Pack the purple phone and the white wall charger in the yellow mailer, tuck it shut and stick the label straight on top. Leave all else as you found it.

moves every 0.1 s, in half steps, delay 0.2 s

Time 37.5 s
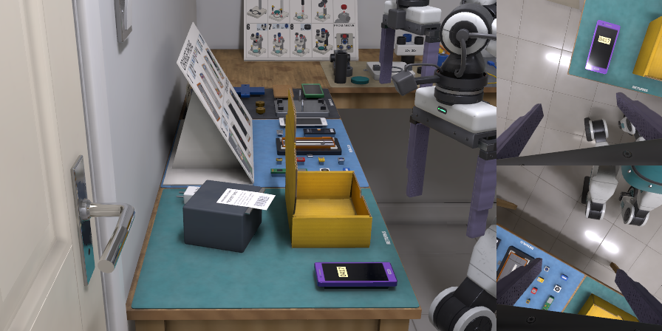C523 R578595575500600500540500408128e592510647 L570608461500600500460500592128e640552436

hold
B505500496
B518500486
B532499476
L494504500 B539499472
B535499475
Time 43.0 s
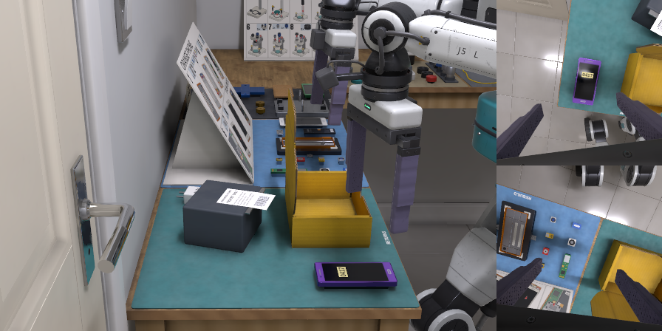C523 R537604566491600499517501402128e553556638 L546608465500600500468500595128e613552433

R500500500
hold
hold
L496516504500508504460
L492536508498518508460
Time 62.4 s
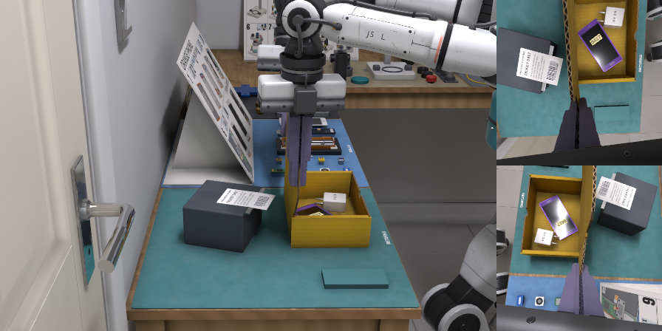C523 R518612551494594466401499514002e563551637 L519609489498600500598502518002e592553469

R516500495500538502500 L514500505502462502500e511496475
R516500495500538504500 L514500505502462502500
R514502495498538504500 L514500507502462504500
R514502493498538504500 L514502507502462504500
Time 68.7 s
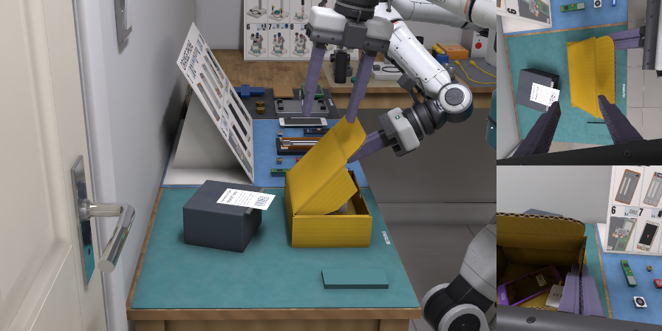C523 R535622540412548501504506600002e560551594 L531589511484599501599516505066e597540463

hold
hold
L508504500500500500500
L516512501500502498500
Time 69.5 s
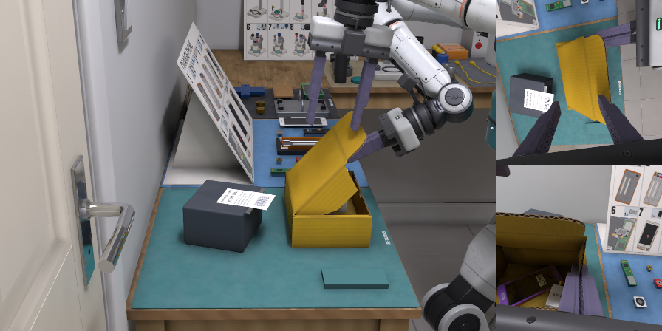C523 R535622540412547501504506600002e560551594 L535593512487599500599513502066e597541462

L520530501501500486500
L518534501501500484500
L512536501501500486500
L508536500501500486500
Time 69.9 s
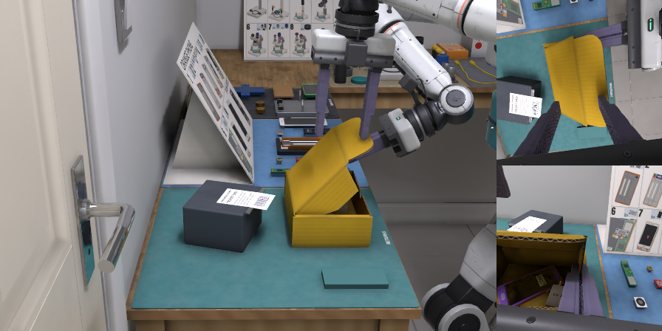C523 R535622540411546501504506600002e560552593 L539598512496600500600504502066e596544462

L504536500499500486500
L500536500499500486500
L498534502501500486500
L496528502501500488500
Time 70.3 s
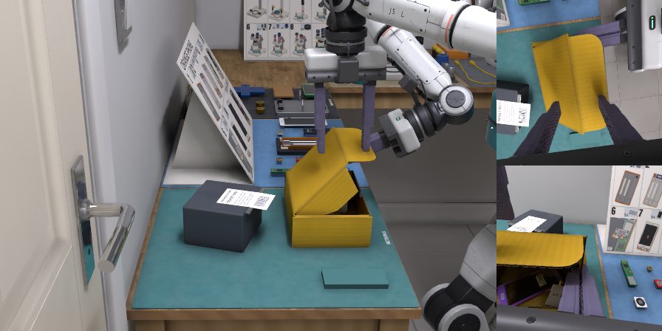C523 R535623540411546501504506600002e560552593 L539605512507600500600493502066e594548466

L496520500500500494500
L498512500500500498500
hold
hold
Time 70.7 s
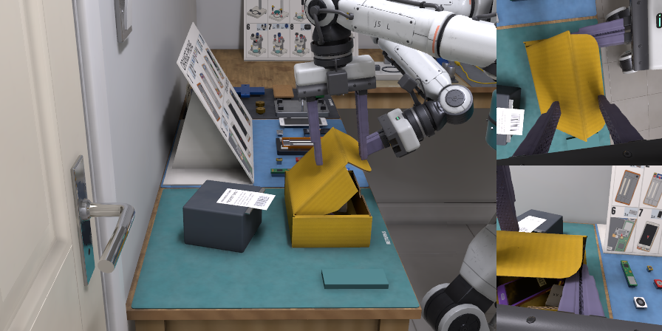C523 R535623540412547501504506600002e560552593 L539608512513599500599487502066e592550470

R500500500500500500513
hold
hold
hold
hold
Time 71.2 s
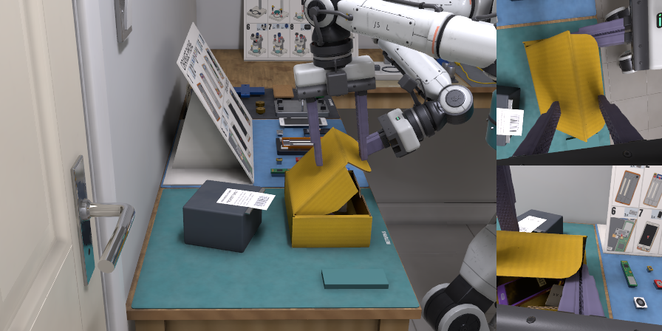C523 R535623540411546501504506600003e560552593 L539608512513599500599487502066e592550470

hold
R502500498
R516500499500494498500
R532498502500486498500 L496504500
R542496508500480500500e500484510 L492510500500500498500
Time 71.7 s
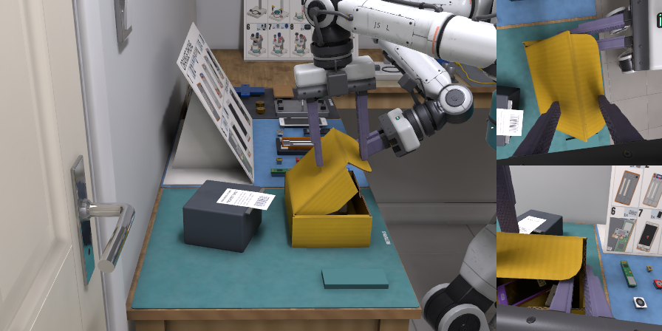C523 R536622540412547501504506600015e560551593 L539609512513599500599487502067e592550470

R543494516500478500500e499476516 L488520499500500494500
R520490537500482500500 L484528499500500494500
R491486558500488498500 L482530499
R479486555499492484500 L488530497500500510500
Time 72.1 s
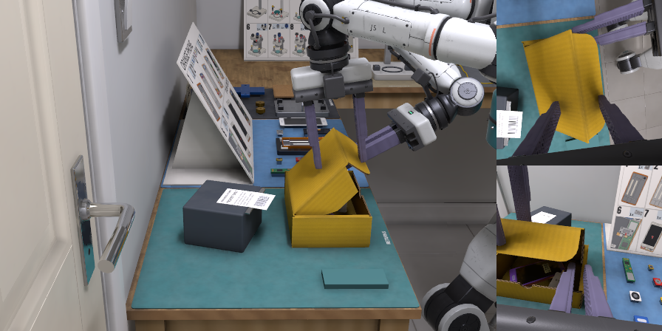C523 R545621543413547487488506599015e560547599 L538611512517598501598483502067e590552474

R478488541498496466500 L498530498499500524500
R481488521496496454500e530448634 L504530498498500534500e530498425
R482490509495496448500e540456616 L506530498498500536500
R482490503493498446500 L508530498500500536500
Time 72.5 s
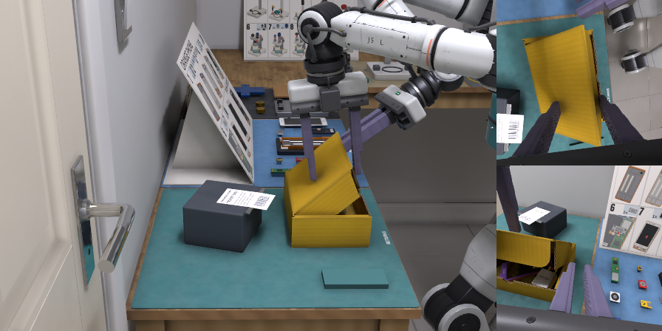C523 R541618554423561482485510598015e563536626 L537617512507600500600493502067e593553465

R484488499493496446500 L506530498500500534500
R486488499493496446500 L504526500499500530500
R486486501495496446500 L502522500499500524500
R486484503495496446500 L500514500501500512500
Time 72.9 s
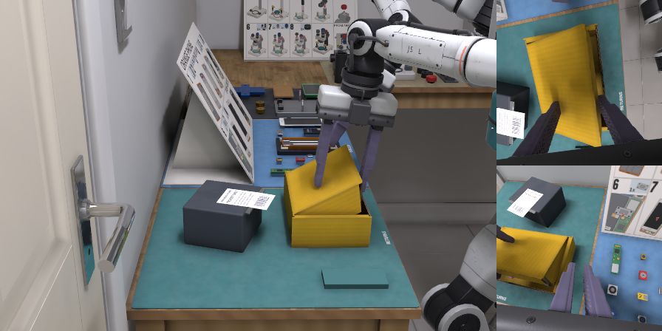C523 R537615554454585476489521597015e570533642 L539622512480598499598520502067e599555453

R490484504493496448500 L500506500
R494488504494496458500
R496492502495496470500
R498496500499498484500
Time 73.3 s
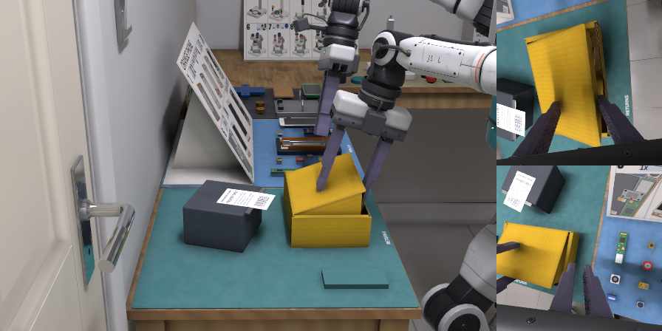C523 R533612555490595470496529596015e569538643 L539624512472596500596528502067e601555451

hold
hold
L504502500499500488500
L510500500499500476500
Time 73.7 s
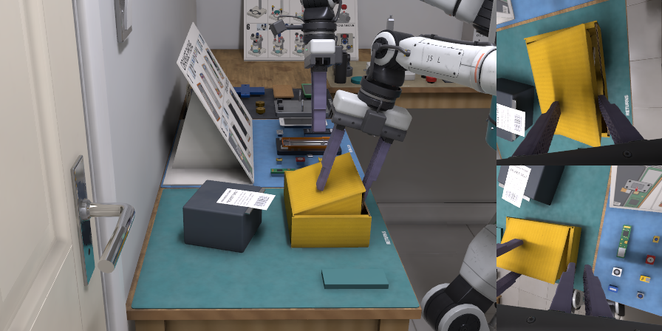C523 R533611555501595469498531595015e568539642 L539624512472596500596528502067e601555451

L516500501502500468500
L520502501502502466500
L520512501501502472500
L518522501501500480500
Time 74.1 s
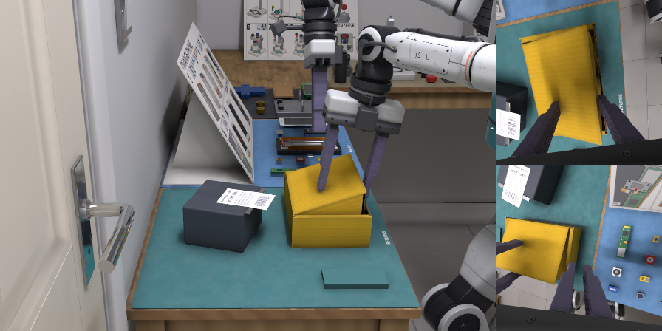C523 R533611555501595469498531595015e568539642 L541623512488599500599512502068e597555456

L514524501
L508522500
L504514500
L504504500
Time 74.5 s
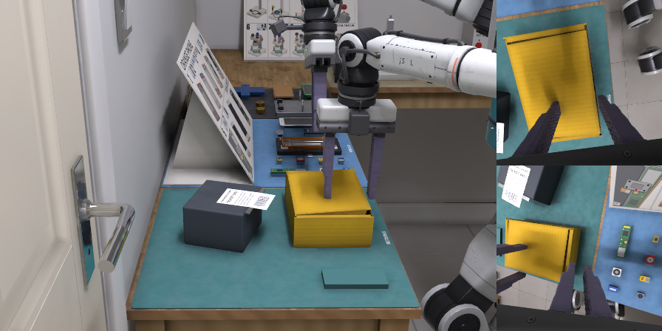C523 R533611555500595469498531595015e568539642 L544627512499600500600501502067e596558458

L504488500e500486502
L502474500
L500476500
hold
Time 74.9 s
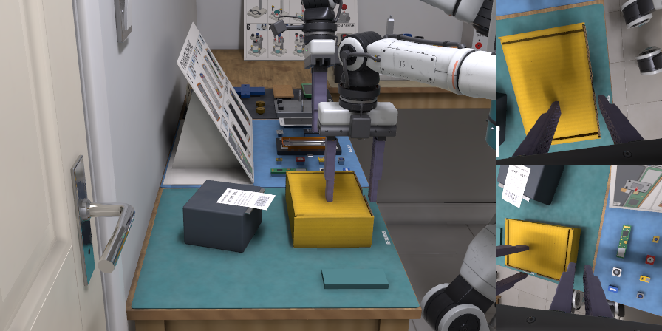C523 R533611555501595469498531595015e568539642 L544626512499600500600501502066e597556458

R500500500
hold
L498498500500500502460
L488492495501504512460
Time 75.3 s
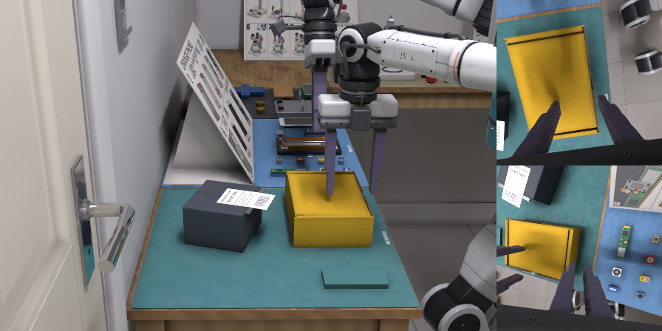C523 R533611555500595469498531595015e568539642 L544624512500600500600500502066e597555458

L475484489503508524460
L461484484504510538500
L449486479506512550460
L447488479507514554481
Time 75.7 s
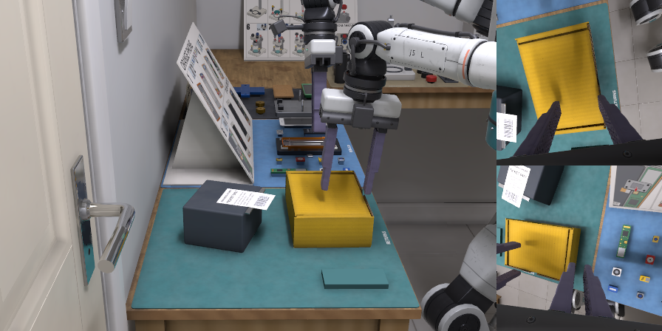C523 R533611555500595469498531595015e568539642 L539621510482598503598518497043e600554452

L449488479507516554500
L449490481507516554500
L449490481507514554500
L445494477507514554500
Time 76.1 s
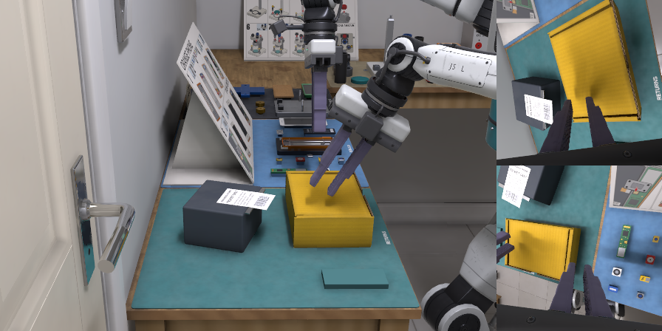C523 R533611555501595469498531595015e568539642 L527618506444582512582557489024e611559438

L443498475507514552500
L451504478506512542500
L463504482505508530500
L480504491501504516500
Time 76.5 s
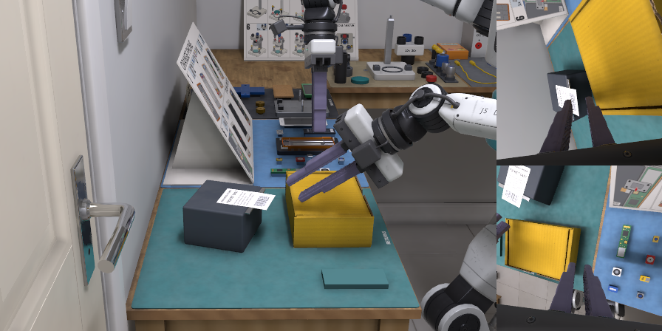C523 R533611555500595469498531595015e568539642 L516618501420556523554583486024e620571431

hold
L498498500
L498498500500500500500
hold
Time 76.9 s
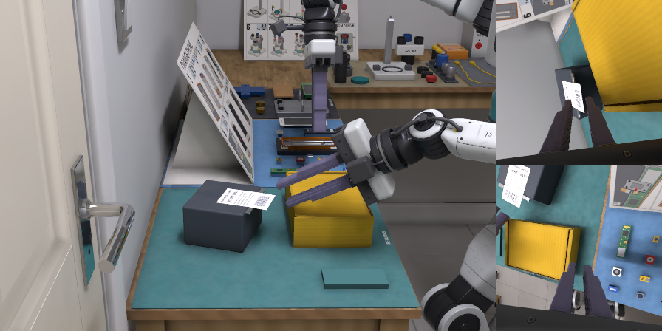C523 R533611555500595469498531595015e568539642 L513619500417550525548587485024e622574431

L498502500
L492508502
L482514505
L476516507
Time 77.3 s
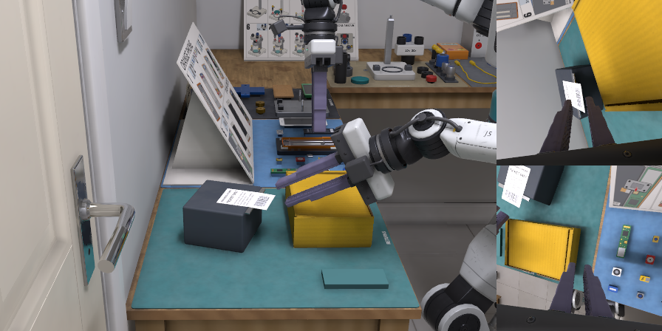C523 R533611555500595469498531595015e568539642 L512619500417550525548587485024e621574431

L476516509
L476512507
L476506507
L480500505e483490511
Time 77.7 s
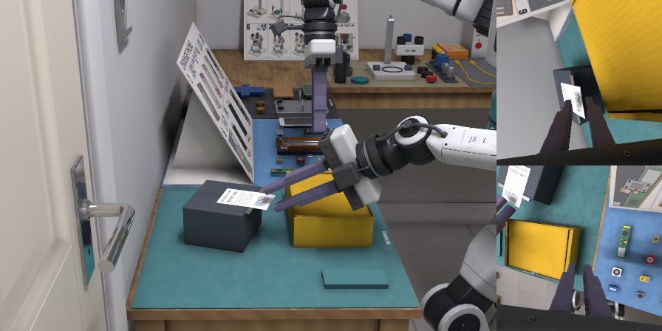C523 R533611555500595469498531595015e568539642 L507622502417550525548587485024e617576434

L484496505
L490498502
hold
L500500500
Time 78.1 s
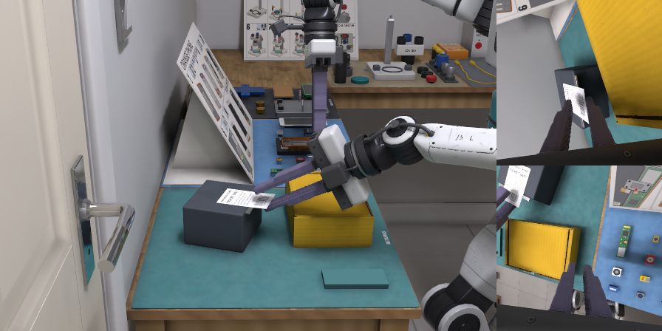C523 R533611555500595469498531595015e568539642 L503622503417550525548587485024e614574437

hold
L500500500500500500476
hold
hold
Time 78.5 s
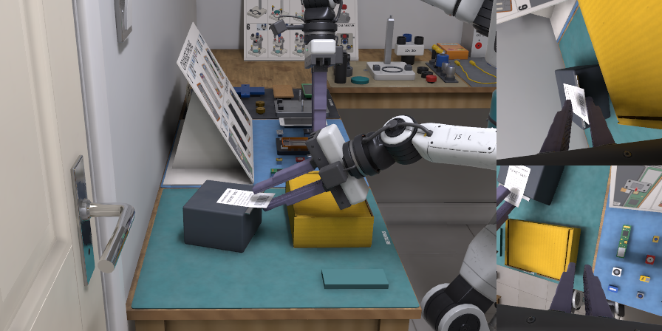C523 R533611555500595469498531595015e568539642 L503622503417550525548587485024e614574437

hold
hold
hold
L502498500
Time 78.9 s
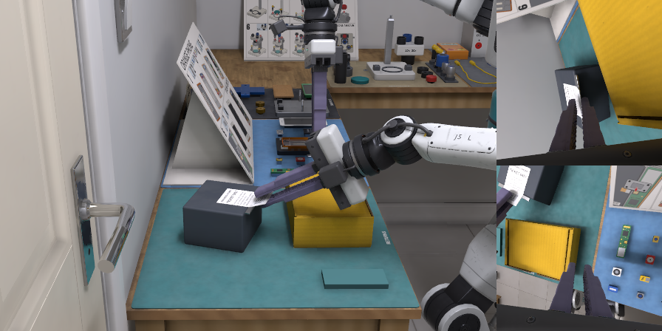C523 R533611555500595469498531595015e568539642 L503622503417550525548587485000e614574437

L500488500
L500472500
L504456500
L512446503500498498500
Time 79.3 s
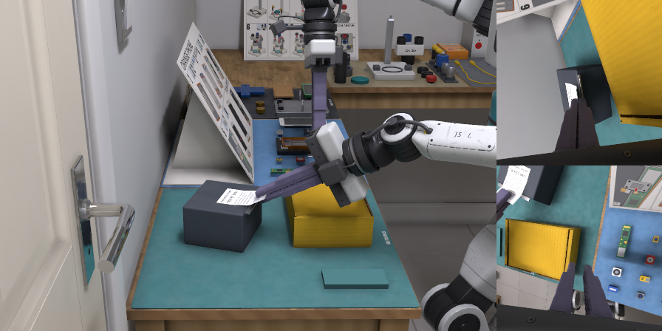C523 R533611555501595469498531595015e568539642 L503619503417550525548587486000e614573436

L533456516500492494500
L555474527498484490500
L566490535499480488500
L570498539499480486500
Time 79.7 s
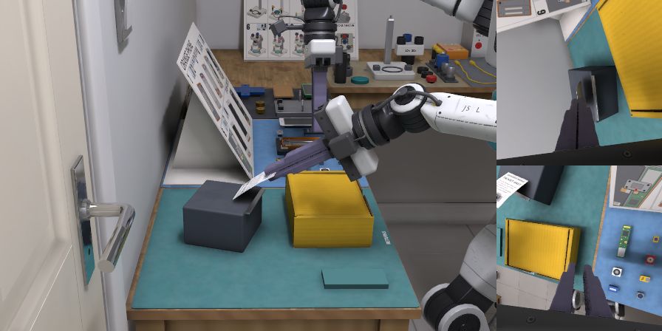C523 R533611555501595469498531595015e568539642 L510610506418554520552584488000e614568435

L572502542497478486500
R500500498 L572502542497478486500e462488536
R497504484 L568506539499480486500e462484538
R494508466 L562512533499482488500
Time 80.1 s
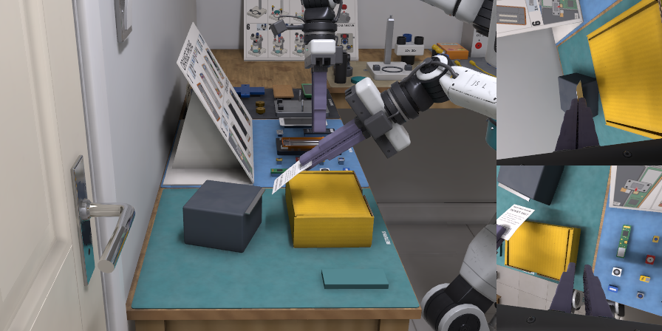C523 R533611555501595469498531595015e567539642 L526610514422562506562579496000e608566441

R491514437 L547526520498488492500
R488516415e476498421 L529534511
R485520397 L520540503500498498500
R481518389 L514536501
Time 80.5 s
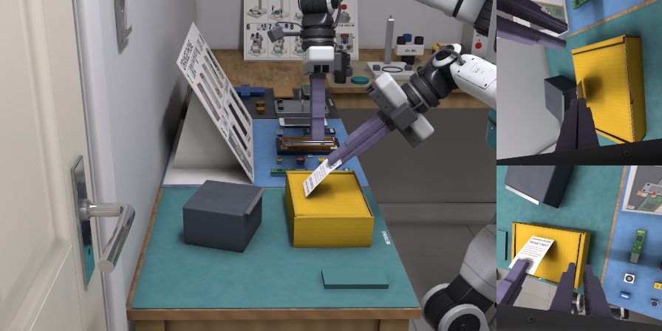C523 R531614542501595470498530595015e563539630 L537615519425566498566575501000e603567447

R485516395 L510530500
R486516407 L506524500
R489518435498500502500 L504514500
R494520464
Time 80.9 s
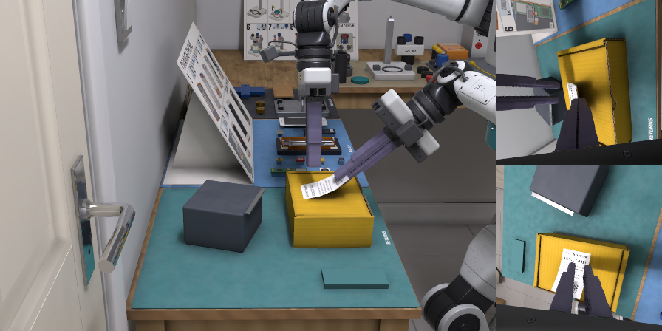C523 R528617520501595470498530595015e560543607 L539621519425567498567575502000e604571447

R497514486 L500500502
hold
hold
hold
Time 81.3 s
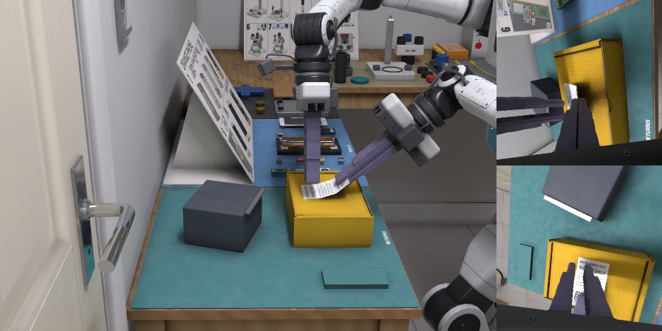C523 R527620515501595469498531595015e560546602 L539622520425567498567575502000e604571447

R498510500
R498520500
R500524500
R500522500
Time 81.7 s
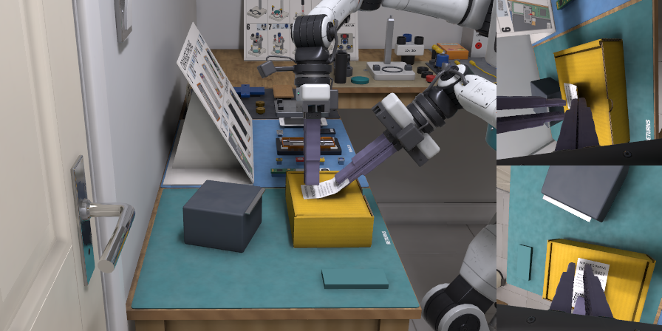C523 R527623515500595469498531595015e559547602 L539622520425567498567575502000e604571447

R500520500
R500516500
R500512500
hold
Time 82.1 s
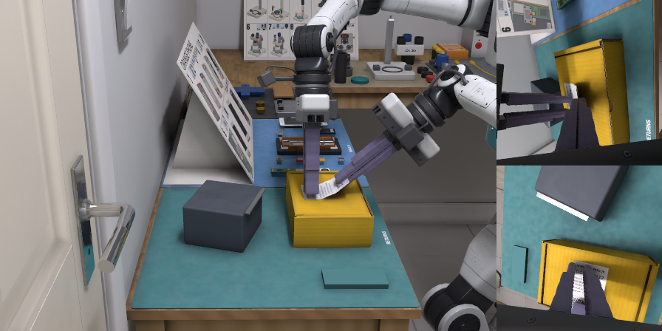C523 R527626515500595469498531595015e559548602 L539622520425567498566575502000e604571447

hold
L500500500500500498512
hold
hold
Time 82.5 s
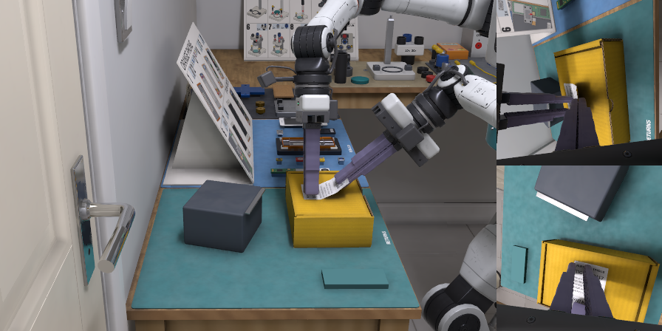C523 R527626515500595469498531595015e559548602 L539622519426567498567574502000e604571447

hold
hold
hold
L508500498
